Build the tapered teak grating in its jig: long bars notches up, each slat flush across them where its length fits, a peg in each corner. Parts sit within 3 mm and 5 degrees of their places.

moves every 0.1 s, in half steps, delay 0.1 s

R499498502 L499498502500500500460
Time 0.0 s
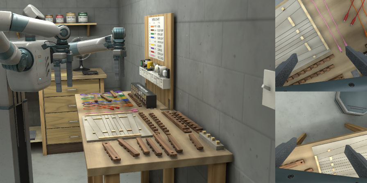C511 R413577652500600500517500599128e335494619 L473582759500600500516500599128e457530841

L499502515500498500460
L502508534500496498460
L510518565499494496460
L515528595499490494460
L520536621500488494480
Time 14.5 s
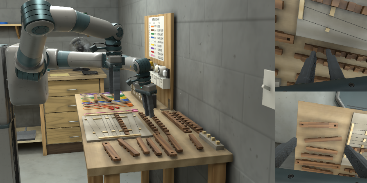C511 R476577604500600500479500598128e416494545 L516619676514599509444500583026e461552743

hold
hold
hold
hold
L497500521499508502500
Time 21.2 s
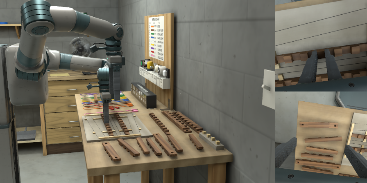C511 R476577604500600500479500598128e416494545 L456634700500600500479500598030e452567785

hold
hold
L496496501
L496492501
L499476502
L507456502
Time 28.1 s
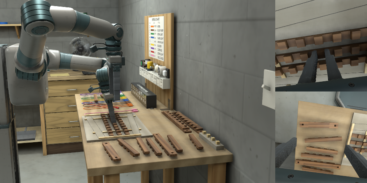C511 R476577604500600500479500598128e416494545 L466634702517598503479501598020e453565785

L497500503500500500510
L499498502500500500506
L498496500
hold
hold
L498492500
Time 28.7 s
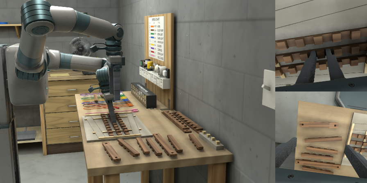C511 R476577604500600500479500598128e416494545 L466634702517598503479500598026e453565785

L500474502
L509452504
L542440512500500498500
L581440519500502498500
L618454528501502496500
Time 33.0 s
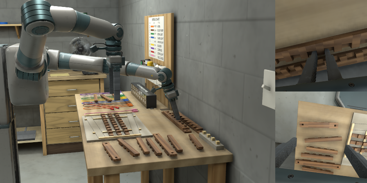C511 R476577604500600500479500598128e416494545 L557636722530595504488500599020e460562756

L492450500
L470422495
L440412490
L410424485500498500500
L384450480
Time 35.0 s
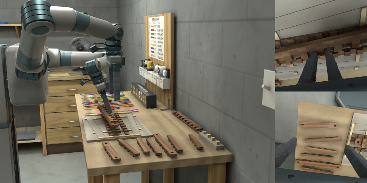C511 R476577604500600500479500598128e416494545 L456621700530595506480500598020e457553776

L431552488e511502454
L464540495e506502476
L485524499
hold
hold
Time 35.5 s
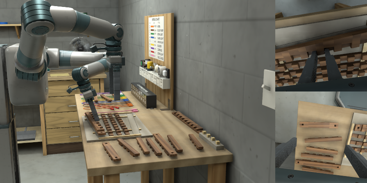C511 R476577604500600500479500598128e416494545 L444630697529595506479500598020e458554770

hold
L496498501
L496502501
L497506503498500500500
L499510502
L499512502
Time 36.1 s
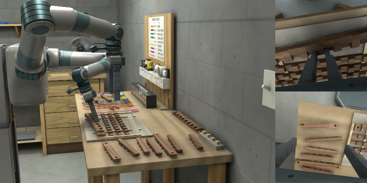C511 R476577604500600500479500598128e416494545 L444631697529596506479501598020e458555770

L498512500
L498512500
hold
hold
hold
L498500500500500500510
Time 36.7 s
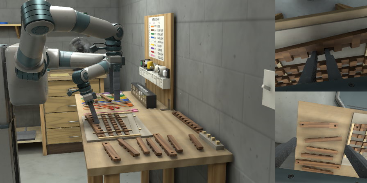C511 R476577604500600500479500598128e416494545 L444633697529596506479501598020e458557770

L498498500500500500506
hold
hold
L497496503
L499492502
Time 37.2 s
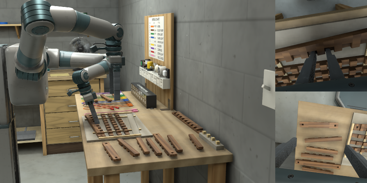C511 R476577604500600500479500598128e416494545 L444633697529596506479500598026e458557770

L500474502
L511454503
L545442507500500498500
L586444514500498498500
L622458519501498496500
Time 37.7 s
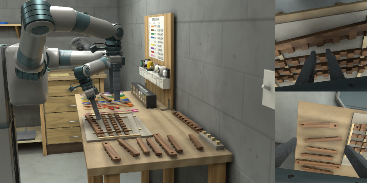C511 R476577604500600500479500598128e416494545 L451624698529595506479500598026e458550774

L644476524501496496500
L654488523500496494500
L659494524502496491500
L659496524502496491500
L659498524502496491500
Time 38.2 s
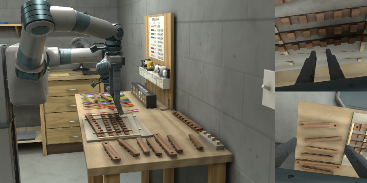C511 R476577604500600500479500598128e416494545 L484621703532594508476500597026e455546781

L659498526502496491500
L659498524502496491500
L659498524501496489500
L659498524501496489500
L659498524501496489500
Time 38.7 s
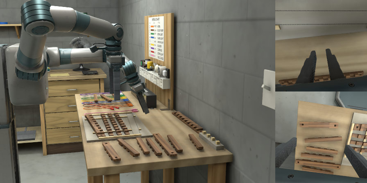C511 R476577604500600500479500598128e416494545 L518621708536593511472499596026e457546777

L657498525502496491500
L652500522502496491500
L647502521
L632510519500498492500
L615518517502498491500
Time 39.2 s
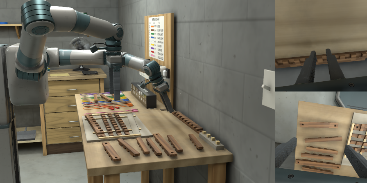C511 R476577604500600500479500598128e416494545 L551622713539591513470499595026e460550760

L592528514501496489500
L562534509
L534534506502498493500
L513522503
L502510501501500496500
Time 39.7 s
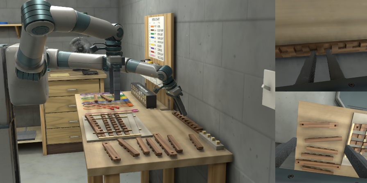C511 R476577604500600500479500598128e416494545 L565629715542589515468500595026e460557744

hold
hold
hold
L496510499
L495520497
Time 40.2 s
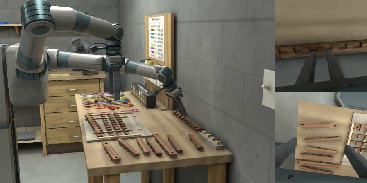C511 R476577604500600500479500598128e416494545 L565629715543589515468500595026e460557745

L493528498
L494526500
L494524501
L497518503
L497512503
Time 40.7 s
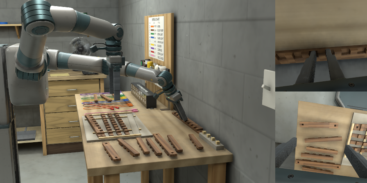C511 R476577604500600500479500598128e416494545 L565635715543589515468500595026e460561743

L496504501500500500474
hold
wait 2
L494494501
L494478501
L492456502
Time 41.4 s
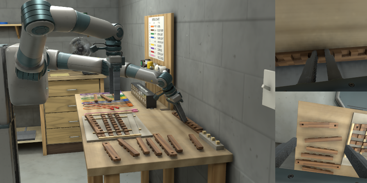C511 R476577604500600500479500598128e416494545 L565636715543589515468500595020e460561742

L475426500
L452410499
L423422497500502500500
L400444494
L381468493500504500500
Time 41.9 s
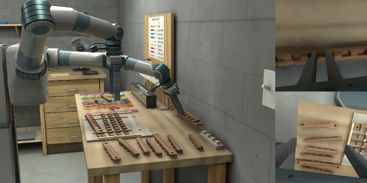C511 R476577604500600500479500598128e416494545 L557622714544589515468500595020e460550759

L366484490500504500500
L355494489500506502500
L350496486499506502500
L348498486499506502500
L348498486500506502500e487498547
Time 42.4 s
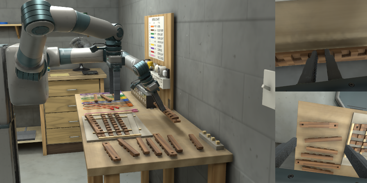C511 R476577604500600500479500598128e416494545 L528619711545588513472501596020e457544777

L349502488500506502500e490502533
L349508488
L359522490500504502500
L378538489500506502500
L409548492500506502500
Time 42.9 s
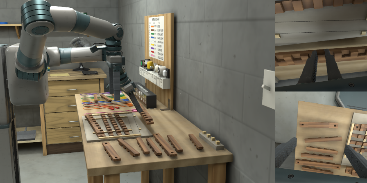C511 R476577604500600500479500598128e416494545 L497621708545588511476500597020e455545783

L443550496
L473538499
L488520501500502500500
hold
hold
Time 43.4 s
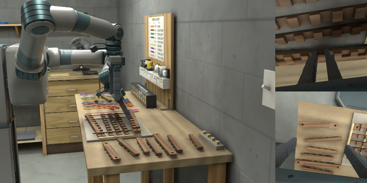C511 R476577604500600500479500598128e416494545 L488630707545589510478500598020e455551783

hold
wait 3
L500498500
L500498502
hold
hold
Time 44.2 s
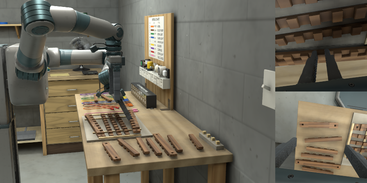C511 R476577604500600500479500598128e416494545 L488630707545589510479500598020e455551783

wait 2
L498500500
L499506502
L499510502
L497512503
L496510501
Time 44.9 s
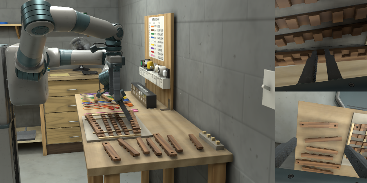C511 R476577604500600500479500598128e416494545 L489631707545589510479500598020e455552783

L496510501
L498508500
hold
hold
L499498502500500500510
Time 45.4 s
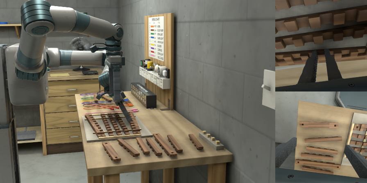C511 R476577604500600500479500598128e416494545 L489633707545589510479500598020e455553783

L499496502500500500506
hold
hold
L496496501
L496492501
L497476503
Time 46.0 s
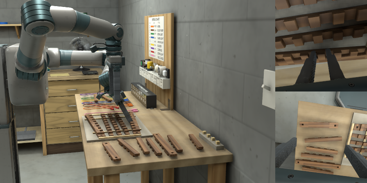C511 R476577604500600500479500598128e416494545 L489633707545589510479500598026e455552783

L493456512498500500508
L482444544496496501500
L468442578493490504500
L454458612488482509500
L446474631484476512500
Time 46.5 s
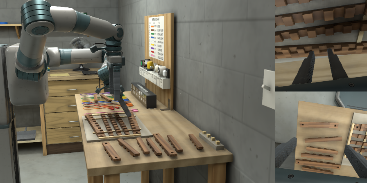C511 R476577604500600500479500598128e416494545 L485624715544590509475503597034e450546795

L440488641481470513500
L439498643481468515500
L438500641479466515500
L438500641479466515500e369506636
Re505496503 L438500641479466515500e356502626
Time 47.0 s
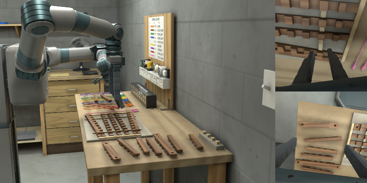C511 R476577604500600500479500598128e416495545 L473622745533594504454513588034e426548827

L439500643479466515500e346502617
L438502641479466515500e340504602
L438500641477466516500e336504588
L440500641477466516500e336502572
L440500641477466516500
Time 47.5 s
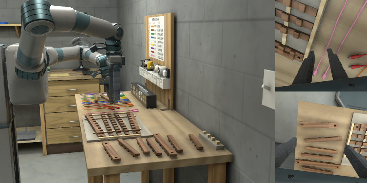C511 R476577605500600500479500598128e416494545 L460622775522597494432519571034e391548848

L442498640479466515500
L440498639479466515500
L442498638479466515500
L442498638479466515500
L442498638479466515500
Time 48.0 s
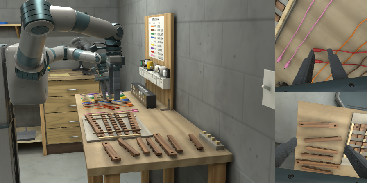C511 R476577605500600500479500598128e416494545 L447622805513597482414520547034e360549855

L442498638479468515500
L442498638479468515500
L444496638479468515500
L444496638479466515500
L444498638481466515500
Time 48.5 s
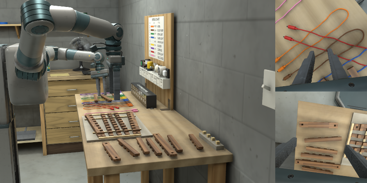C511 R476576605500600500479500598128e416494545 L435622835508595469404516522034e344549854

L444500638481468515500
L443504636483470513500
L448512624483470513500
L457522608483470515500
L471528573485474514500
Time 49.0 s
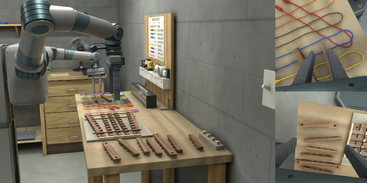C511 R476576605500600500479500598128e416494545 L423623864508589456400507496034e344550854

L483528541488478511500
L493520514
hold
hold
L499498496500500500500
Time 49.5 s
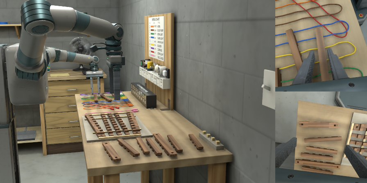C511 R476576605500600500479500598128e416494545 L420628872508587451401500484034e348551855

hold
hold
L500498498
L500504498
L499514496
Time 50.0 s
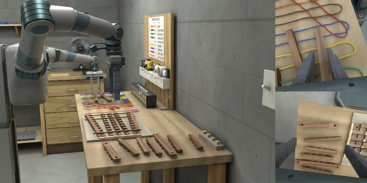C511 R476576605500600500479500598128e417494545 L420628872508586451401500484034e348552855

L499524494
L499526496
L498524499
L498520499
L498516499
